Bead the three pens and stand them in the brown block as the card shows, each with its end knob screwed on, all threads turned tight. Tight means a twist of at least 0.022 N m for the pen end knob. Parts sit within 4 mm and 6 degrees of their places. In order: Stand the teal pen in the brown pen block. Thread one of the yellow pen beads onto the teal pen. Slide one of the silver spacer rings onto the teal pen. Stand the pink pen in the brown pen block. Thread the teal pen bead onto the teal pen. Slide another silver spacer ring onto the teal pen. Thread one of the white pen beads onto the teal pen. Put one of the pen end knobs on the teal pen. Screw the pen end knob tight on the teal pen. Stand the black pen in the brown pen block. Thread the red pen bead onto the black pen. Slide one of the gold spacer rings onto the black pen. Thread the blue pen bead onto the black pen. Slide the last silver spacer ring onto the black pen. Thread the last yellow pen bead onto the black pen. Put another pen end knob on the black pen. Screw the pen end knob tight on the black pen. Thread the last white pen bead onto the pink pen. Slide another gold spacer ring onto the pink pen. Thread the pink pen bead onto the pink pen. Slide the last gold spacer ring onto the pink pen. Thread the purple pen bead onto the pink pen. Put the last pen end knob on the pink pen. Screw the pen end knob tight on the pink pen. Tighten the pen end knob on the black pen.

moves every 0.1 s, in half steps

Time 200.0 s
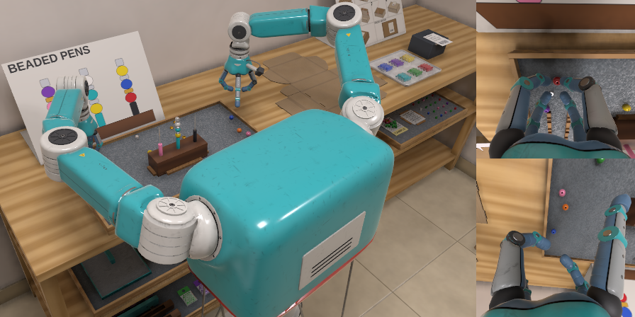C540 R509695562501600500400501500024t500481611i592500612m500519611r410500614e580630549 L401717508501600500513500599024t500518623i519500623m500481623r481500623e418660437

hold
hold
L504512501502500501500
L506528502
L504528501
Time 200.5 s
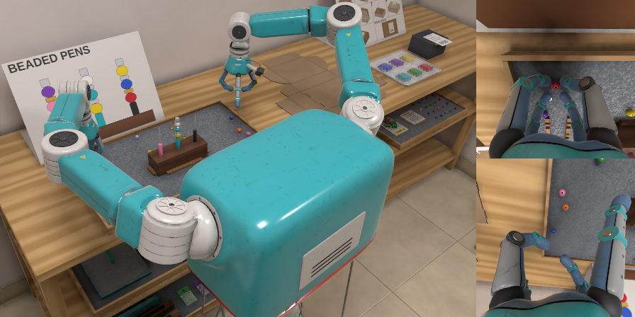C540 R509695562501600500400501500024t500481611i592500612m500519611r410500614e580630549 L402721508500600500513500599024t500518623i519500623m500481623r481500623e418662437

L502516501
L503506500
hold
R500498500
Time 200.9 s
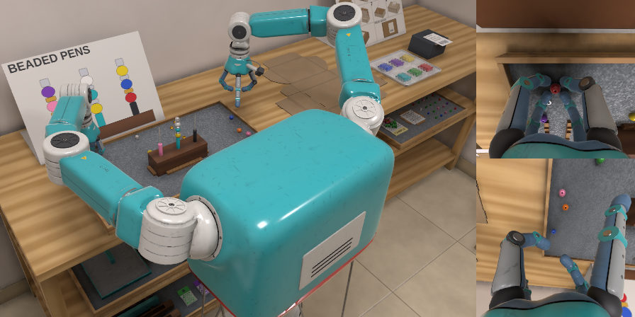C540 R509695562501600500400501500024t500481611i592500612m500519611r410500614e580630549 L402723508500600500513500599024t500518623i519500623m500482623r481500623e418663437

hold
Lt500495500i496500500m500504500r505500500
Li495500500m500505500r506500500
L501498498t500494500i495500500m500505500
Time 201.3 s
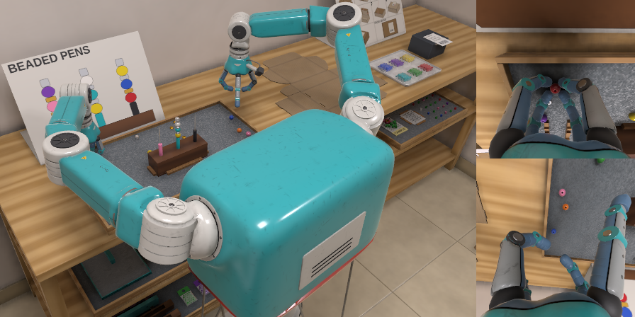C540 R509695562501600500400501500024t500481611i592500612m500519611r410500614e580630549 L402723508500600500513500599017t500514623i516500623m500485623r485500624e418663437

Lt500494500i495500500m500505500r506500500
Lt500495500i495500500m500505500r506500500
Lt500500499i497500500m500501500r506500500
Lt500496498i495500498m500505498r505500498
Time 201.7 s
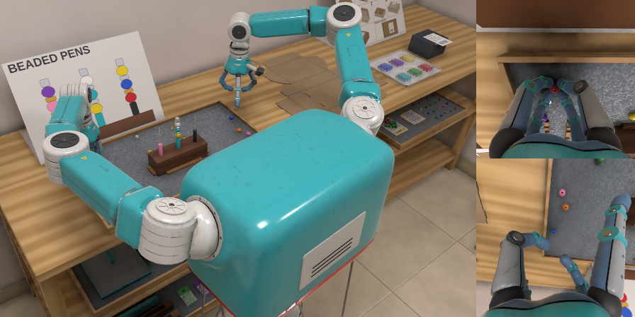C540 R509695562501600500400501500024t500481611i592500612m500519611r410500614e580630549 L402723508500600500513500599013t500512624i514500624m500486624r488500625e418663437

Lt500495497i494500496m500507496r506500496
hold
hold
Lm500506497
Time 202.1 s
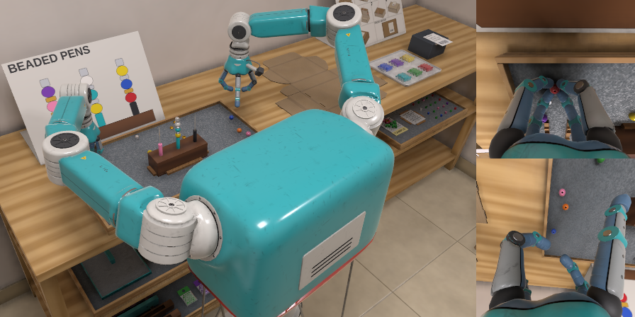C540 R509695562501600500400501500024t500481611i592500612m500519611r410500614e580630549 L402723508500600500513500599012t500512623i514500623m500487623r488500623e418663437

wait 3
L503494500
L514472501
L530446503
L555434507
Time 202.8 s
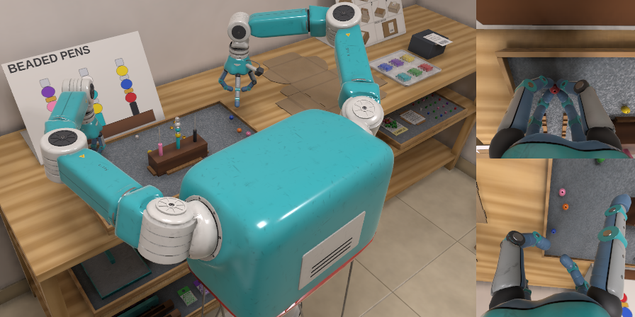C540 R509695563501600500400501500024t500481611i592500612m500519611r410500614e580630549 L405718509500600500513499599012t500512623i514500623m500487623r488500623e417660437

L576438509
L584440511
L584440511
L584438511
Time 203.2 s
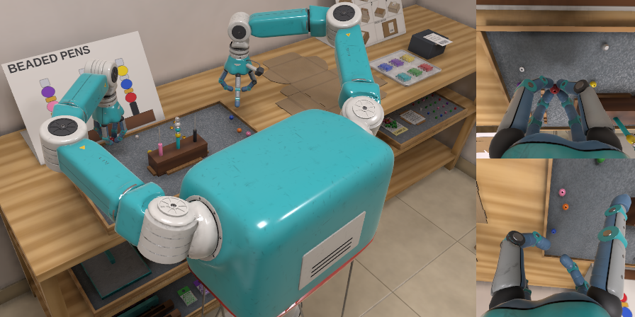C540 R509695563501600500400501500024t500481611i592500612m500519611r410500614e580630549 L422705511500600501513499599012t500512623i514500623m500487623r488500623e419653438

L584438511
L584440511
L586440509
L584440511
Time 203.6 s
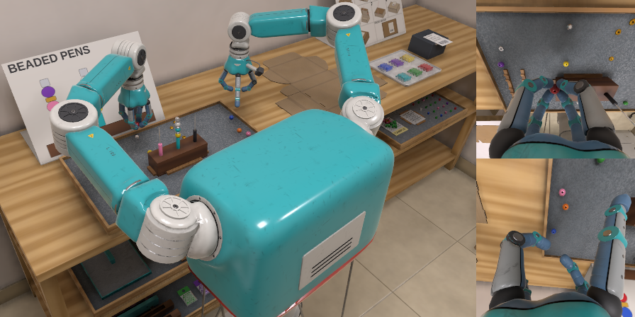C540 R509695563501600500400501500024t500481611i592500612m500519611r410500614e580630549 L441692514500600501513499599012t500512623i514500623m500487623r488500623e425646443

L587442511
L589450512
L593462513
L598478514
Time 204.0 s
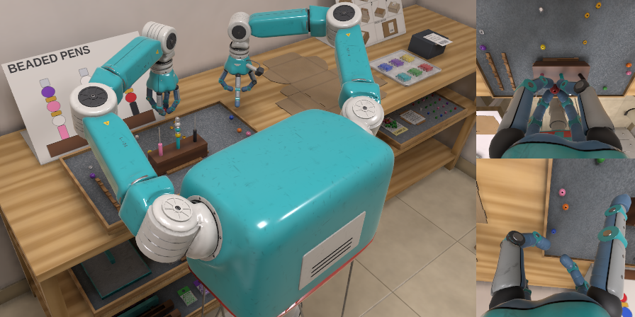C540 R509695562501600500400501500024t500481611i592500612m500519611r410500614e580630549 L461682516500600501513499599012t500512623i514500623m500487623r488500623e435640449

L596492512498500499500
L577500508
L554502505
L533502503
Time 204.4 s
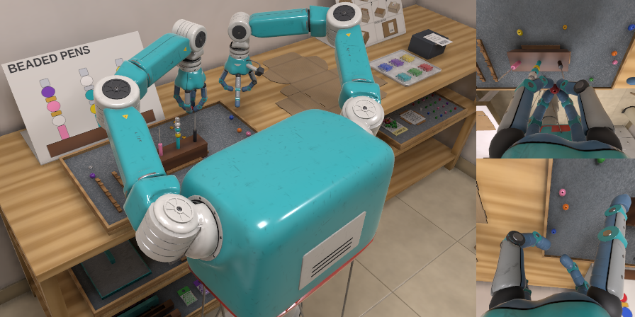C540 R509695563501600500400501500024t500481611i592500612m500519611r410500614e580630549 L477681518500600500513500599012t500512623i514500623m500487623r488500623e444639455

L519500502
L510498500
hold
L501498498
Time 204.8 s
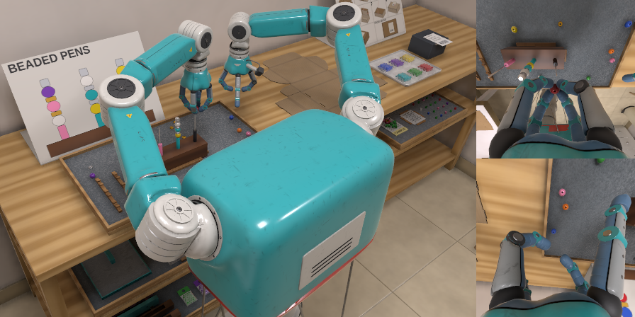C540 R509695563501600500400501500024t500481611i592500612m500519611r410500614e580630549 L480682519500600500513500599012t500512623i514500623m500487623r488500623e446639455

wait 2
L500498500
L499500504
L497504508
L497504508502500501500
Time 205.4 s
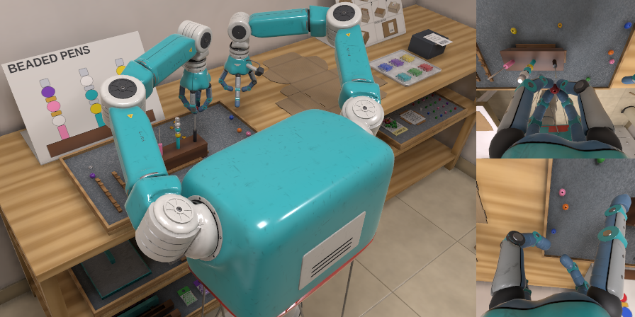C540 R509695563501600500400501500024t500481611i592500612m500519611r410500614e580630549 L479683520500600500513500599012t500512623i514500623m500487623r488500623e447640456

L497502508
L497502508
L498504506
L499506502
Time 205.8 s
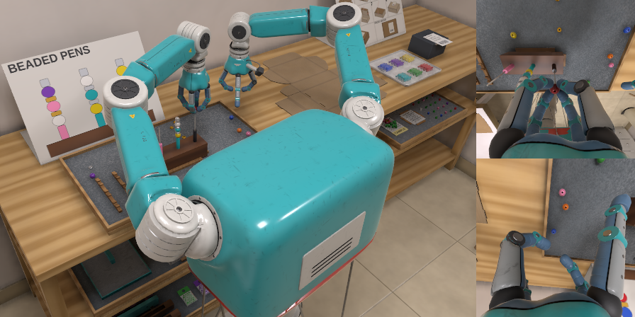C540 R509695563501600500400501500024t500481611i592500612m500519611r410500614e580630549 L479684522500600501513499599012t500512623i514500623m500487623r488500623e448640457

L501508498
L501508498
L501508498i495500498m501506498r505500498
L501508498m501506498
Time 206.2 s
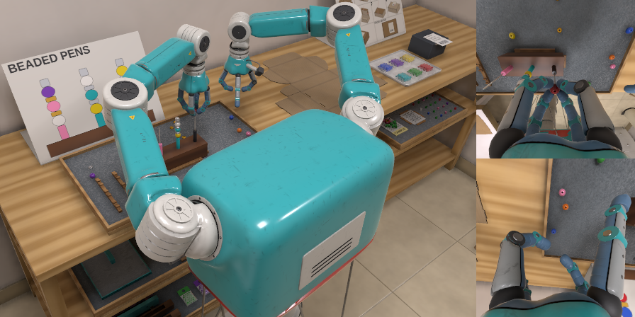C540 R509695563501600500400501500024t500481611i592500612m500519611r410500614e580630549 L478686522500600501513499599012t500512623i514500623m500487623r488500623e447641457

L501496498m501506498
Lm501506497
Lm501506497
Li494500498m501506497
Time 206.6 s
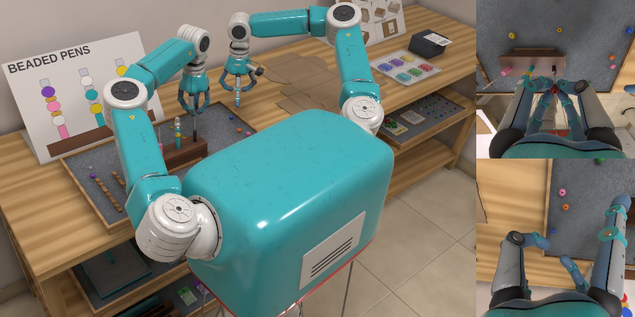C540 R509695563501600500400501500024t500481611i592500612m500519611r410500614e580630549 L478686522500600501513499599012t500511623i514500623m500487623r488500624e447641457

Lm501506497
Lm501506497
L501496498m501506497
L504486495m501506497
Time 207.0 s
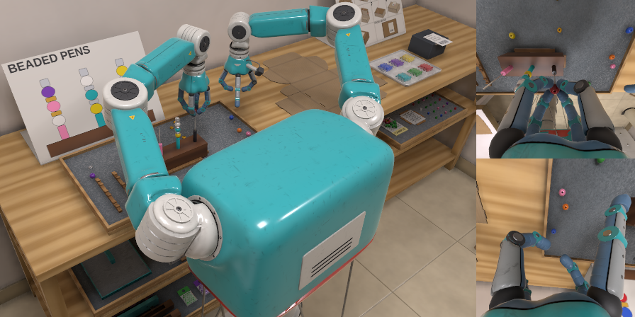C540 R509695563501600500400501500024t500481611i592500612m500519611r410500614e580630549 L478686522500600501513499599012t500511623i514500623m500486623r488500624e447641457

L503474492m501506497
L507474488m501506497
L508482483m501506497
L505490486m501506497
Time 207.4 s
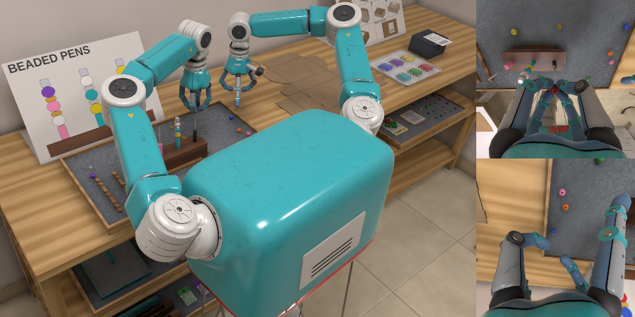C540 R509695563501600500400501500024t500481611i592500612m500519611r410500614e580630549 L480682520500600501513499599012t500511623i513500623m500486623r488500624e446639456

Lm501506497
Lm502506497
Lm502506497
Lm502506497
Lm502506497
Lm502506497
Lm502506497
Lm502506497
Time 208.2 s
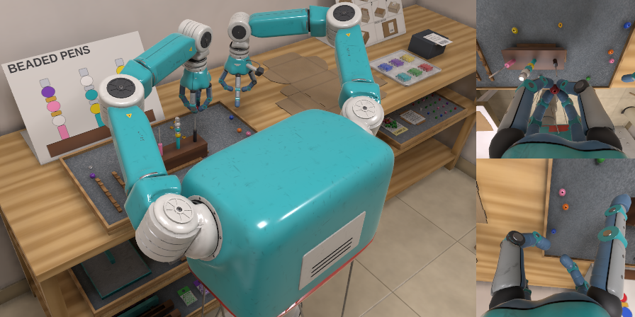C540 R509695563501600500400501500024t500481611i592500612m500519611r410500614e580630549 L480681519500600501513499599012t500511623i513500623m500486623r488500624e446639455

L500500503m502506497
L498504506m502506497
L497504508m502506497
L497504508m502506497
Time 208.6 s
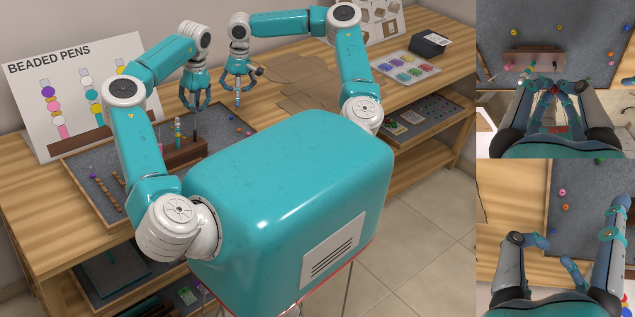C540 R509695563501600500400501500024t500481611i592500612m500519611r410500614e580630549 L479683521500600501513499599012t500511623i513500623m500486623r488500624e447639456

L500504507m502506497
L498504506i494500497m502506497
L499504504m502506497
L500506503m502506498
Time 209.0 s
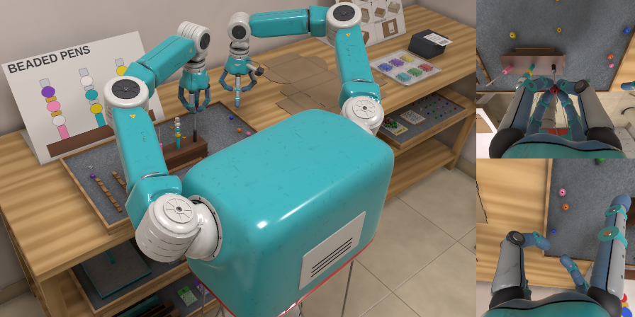C540 R509695563501600500400501500024t500481611i592500612m500519611r410500614e580630549 L479684522500600501513499599012t500511623i513500623m500486623r488500624e448640457

L500508500m502506497
L501508498m502506497
L501508498m502506497
L501508498m502506497
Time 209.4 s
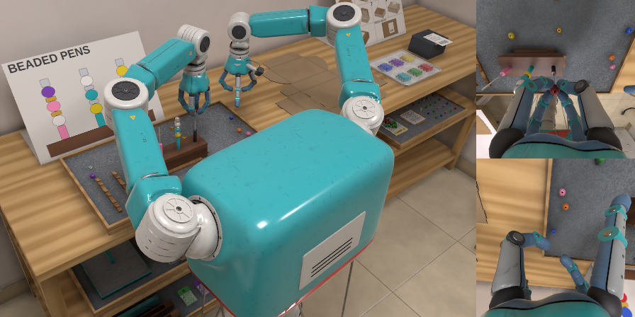C540 R509695562501600500400501500024t500481611i592500612m500519611r410500614e580630549 L479686522500600501513499599012t500511623i513500623m500487623r488500624e448641457

L501496498m502506498
Lm502505498
Lm502506498r505500497
Lm502506497
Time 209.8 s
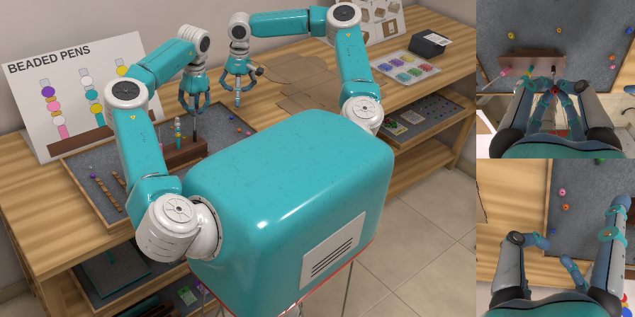C540 R509695562501600500400501500024t500481611i592500612m500519611r410500614e580630549 L479686522500600501513499599012t500511623i513500623m500486623r488500623e448641457

Lm502506497
Lm502506498
L501496498m502506498
L504486495m502506498
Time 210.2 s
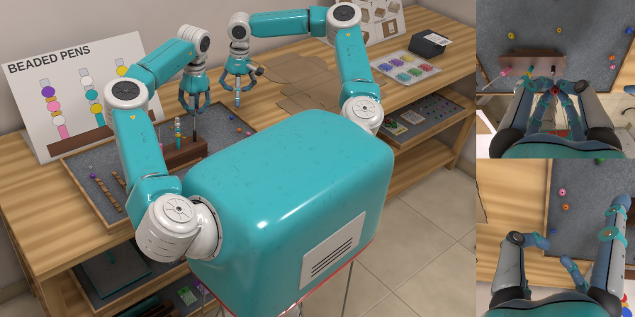C540 R509695563501600500400501500024t500481611i592500612m500519611r410500614e580630549 L479686522500600501513499599012t500511623i513500623m500486623r488500623e448641457

L504476491m502506498
L506474485m502506498
L507480480t500496498m502506497
L504488485m502506497
